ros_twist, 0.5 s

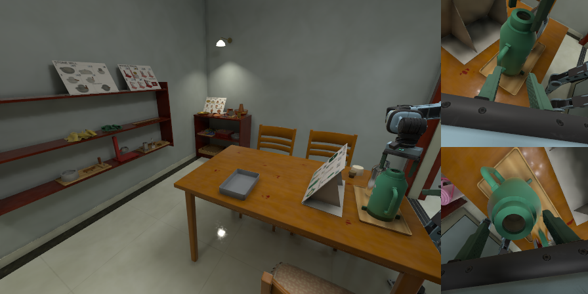R 484 58 1008, 0 1 -100, 68 -74 -1, 90. L 477 238 1009, 4 -83 -55, -100 -4 -1, 42. Base. Camera 1183 913 1413, 13 -93 -36, -99 -13 -1

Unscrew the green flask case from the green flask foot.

right_twist: {linear: {x: 0.000, y: 0.000, z: -0.020}, angular: {x: -0.01, y: 0.00, z: 0.00}}
right_gripper: {position: 0.044}
left_twist: {linear: {x: 0.006, y: -0.037, z: -0.214}, angular: {x: -0.15, y: -0.01, z: -0.01}}
left_gripper: {position: 0.042}
cmd_vel: {linear: {x: 0.000, y: 0.000}, angular: {z: 0.000}}
